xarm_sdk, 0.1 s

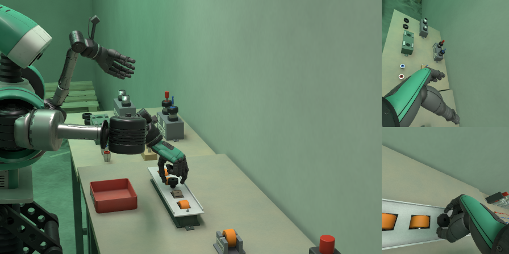R 504 -24 76, 0 1 -100, 89 -45 0, 27, tips 15 18 124, 15 76 125, 6 43 74, -10 40 66, -22 39 59. L 444 362 375, 90 -29 -34, -12 -89 43, 96, tips 15 12 123, 21 -106 124, 4 -106 125, -13 -107 122, -28 -104 102. Base. Camera 89 -1733 796, 25 92 -30, 96 -26 1
right.set_servo_cartesian([503.8, -23.7, 75.5, -179.8, -0.3, 63.4])
right.set_gripper_position(235)
right.move_thumb(15.1, 18.0, 124.4)
right.move_index(15.2, 75.9, 125.3)
right.move_middle(6.3, 43.2, 74.0)
right.move_ring(-9.9, 40.1, 65.7)
right.move_little(-21.7, 39.0, 59.1)
left.set_servo_cartesian([443.8, 361.6, 375.5, 128.1, -56.5, 39.1])
left.set_gripper_position(850)
left.move_thumb(15.0, 12.0, 123.1)
left.move_index(21.1, -105.7, 124.2)
left.move_middle(4.0, -106.2, 125.3)
left.move_ring(-12.6, -106.9, 121.5)
left.move_little(-28.1, -104.4, 102.2)
base.move(0.0, 0.0, 0.0)

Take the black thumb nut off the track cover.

right.set_servo_cartesian([503.5, -23.9, 75.0, -180.0, 0.2, 46.2])
right.set_gripper_position(140)
right.move_thumb(15.1, 23.9, 124.4)
right.move_index(15.2, 70.0, 125.3)
right.move_middle(6.3, 43.5, 73.3)
right.move_ring(-10.0, 40.2, 65.6)
right.move_little(-21.3, 38.9, 58.5)
left.set_servo_cartesian([444.0, 361.5, 375.2, 128.1, -56.5, 39.0])
base.move(0.0, 0.1, 0.0)
